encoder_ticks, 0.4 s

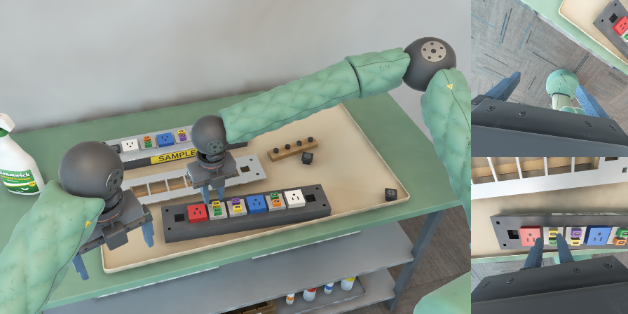R joints 117 22 -112 102 112 -74 82, 726 45 100, 0 0 -100, -16 -99 0, 27. L joints 119 67 -84 122 -62 111 -119, 545 345 313, 0 0 -100, 0 -100 0, 110. Torso joints 447. Camera 52 432 1004, 59 -40 -70, -55 -83 1
3375,2293,770,3206,3327,1204,2977,27,3397,2816,1093,3441,1338,3306,690,110,447

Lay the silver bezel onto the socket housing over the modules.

3346,2286,795,3150,3313,1172,2736,67,3398,2816,1094,3441,1339,3306,690,110,446
